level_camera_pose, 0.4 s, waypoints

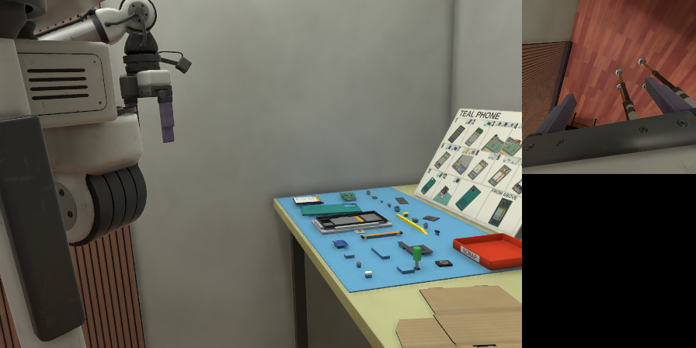R -222 76 812, 0 100 0, 72 0 -69, 110. Base. Camera 346, -1 20 98, 100 6 0
R444519453500600500572500431110 B500500500

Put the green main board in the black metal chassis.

R445519453500600500572500431110 B602555499
